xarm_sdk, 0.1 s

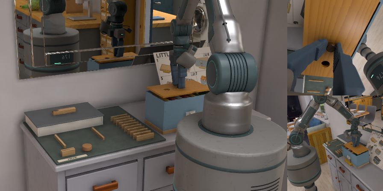R 528 -177 176, -9 -1 -100, -100 0 9, 21. Base. Camera -911 869 748, 81 -48 -33, -50 -86 3
arm.set_servo_cartesian([528.0, -176.7, 176.4, 174.6, -0.5, -90.0])
arm.set_gripper_position(197)
base.move(0.0, 0.0, 0.0)

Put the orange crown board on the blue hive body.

arm.set_servo_cartesian([525.0, -176.2, 175.5, 174.6, -0.5, -90.0])
arm.set_gripper_position(118)
base.move(0.1, 0.2, 0.0)
